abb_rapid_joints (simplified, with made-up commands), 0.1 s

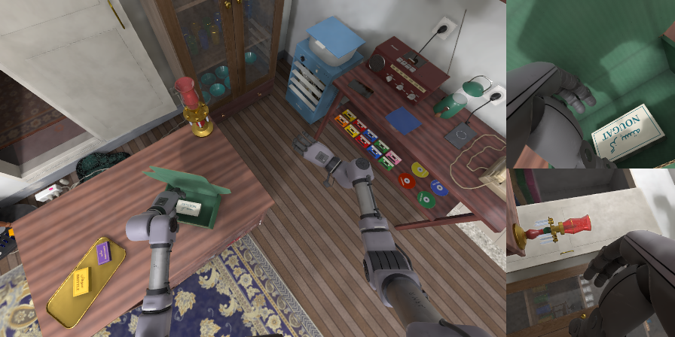R joints 11 19 71 110 -49 -137, 593 -239 173, 83 23 -50, 12 81 57, 50, tips 15 14 124, 23 79 125, 5 79 125, -14 79 122, -35 80 109. L joints -13 6 105 13 -56 -13, 402 277 97, -1 0 -100, -98 22 1, 71, tips 15 -3 125, 24 -88 125, 5 -89 126, -15 -89 122, -36 -87 109. Torso joints 688. Base. Camera 216 -5 925, 36 -3 -93, -9 -100 0
T_ROB_R: MoveAbsJ [11.2,19.2,71.2,110.4,-48.5,-136.7], v10, fine, tool0;
T_ROB_R: g_MoveTo 49.7;
T_ROB_R: Set_thumb [15.2,14.4,124.1];
T_ROB_R: Set_index [23.4,79.0,125.3];
T_ROB_R: Set_middle [5.0,79.2,125.1];
T_ROB_R: Set_ring [-13.7,79.4,121.8];
T_ROB_R: Set_little [-35.0,80.2,109.2];
T_ROB_L: MoveAbsJ [-13.1,5.8,105.3,13.4,-56.3,-13.2], v10, fine, tool0;
T_ROB_L: g_MoveTo 71.2;
T_ROB_L: Set_thumb [15.2,-2.5,124.6];
T_ROB_L: Set_index [24.3,-88.3,125.4];
T_ROB_L: Set_middle [5.0,-89.1,125.5];
T_ROB_L: Set_ring [-14.5,-88.8,121.6];
T_ROB_L: Set_little [-36.4,-86.7,109.3];
Set_torso [687.6];
Set_base [0.0,0.0,0.0];

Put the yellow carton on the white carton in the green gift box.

T_ROB_R: MoveAbsJ [11.1,19.1,71.3,110.3,-48.4,-136.7], v20, fine, tool0;
T_ROB_R: Set_thumb [15.3,14.3,124.0];
T_ROB_R: Set_index [23.3,79.1,125.2];
T_ROB_R: Set_middle [5.0,79.6,125.4];
T_ROB_R: Set_ring [-14.0,79.2,121.8];
T_ROB_R: Set_little [-35.1,80.2,109.2];
T_ROB_L: MoveAbsJ [-18.1,11.8,110.7,7.5,-57.9,7.0], v400, fine, tool0;
T_ROB_L: g_MoveTo 79.8;
T_ROB_L: Set_thumb [15.2,0.5,124.6];
T_ROB_L: Set_index [24.7,-93.7,125.4];
T_ROB_L: Set_middle [5.0,-93.9,125.5];
T_ROB_L: Set_ring [-15.0,-93.4,121.5];
T_ROB_L: Set_little [-37.5,-91.9,108.1];
Set_base [0.1,0.1,0.0];
